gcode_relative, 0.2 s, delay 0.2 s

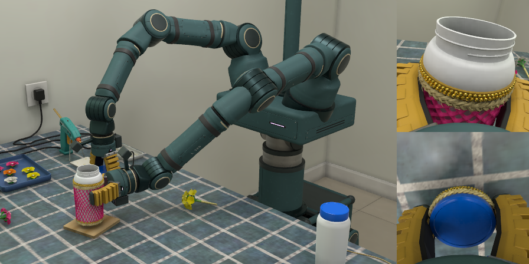R 675 -144 32, 0 0 -100, 4 -100 0, 56. L 854 52 97, 99 -16 0, -16 -99 0, 66. Camera 1468 1134 671, -64 -70 -33, -74 68 -1

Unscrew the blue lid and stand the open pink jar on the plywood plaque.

T1 G91 G1 X-0.4 Y-0.6 Z-6.7 A0.0 B0.0 C0.0 S46.1
T2 G91 G1 X0.1 Y0.0 Z-0.7 A0.0 B0.0 C0.0 S56.1
